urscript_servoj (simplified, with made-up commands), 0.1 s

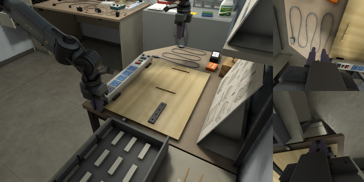R joints -31 6 -4 96 -8 -64 103, 198 -246 24, 0 0 -100, -100 0 0, 14. L joints -15 -6 21 105 -24 -89 3, 322 322 142, 0 0 -100, 0 -100 0, 22. Torso joints 680. Base. Camera 616 -615 531, -41 66 -63, 86 51 -3
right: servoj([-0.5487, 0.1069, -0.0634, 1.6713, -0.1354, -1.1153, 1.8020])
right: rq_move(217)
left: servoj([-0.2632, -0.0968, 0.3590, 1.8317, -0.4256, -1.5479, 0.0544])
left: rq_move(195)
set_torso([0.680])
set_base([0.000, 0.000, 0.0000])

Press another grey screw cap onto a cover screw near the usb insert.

right: servoj([-0.5773, 0.0988, -0.0492, 1.7477, -0.1458, -1.1646, 1.7992])
right: rq_move(254)
set_base([0.000, 0.000, 0.0003])
